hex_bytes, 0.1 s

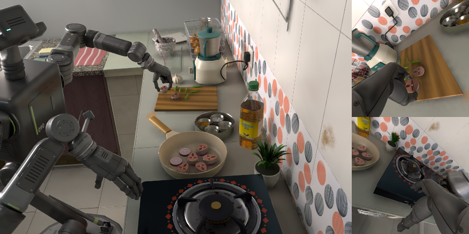R -199 646 670, 0 100 0, 98 0 -20, 96, tips 15 -12 123, 21 106 124, 4 106 125, -13 107 122, -28 104 102. L -108 770 1454, 0 100 0, -98 0 -19, 20, tips 15 -21 124, 15 -70 126, 7 -43 71, -10 -40 63, -21 -39 57. Base. Camera 1631, -4 54 84, 100 7 0

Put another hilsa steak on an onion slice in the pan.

8008008008008008000008008008008008008008008008008008008008008008008C37FB7B67FF8037C7F0E80C80F7EF8067F17F28017F37F58008008007FC7FF7F1800800800
